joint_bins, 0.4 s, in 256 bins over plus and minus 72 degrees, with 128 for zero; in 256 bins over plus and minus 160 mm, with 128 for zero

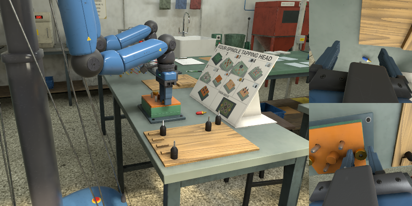R joints -24 -1 104 0 -102 17, 397 -72 79, 0 0 -100, 13 -99 0, 34. L joints 22 5 103 0 -108 67, 432 361 115, 0 0 -100, 100 -2 0, 94. Torso joints 770. Base. Camera 126 -1031 415, 22 92 -33, 97 -23 0

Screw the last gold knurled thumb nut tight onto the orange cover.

128 128 128 128 128 44 93 128 128 128 128 128 128 254 128 128 128 128
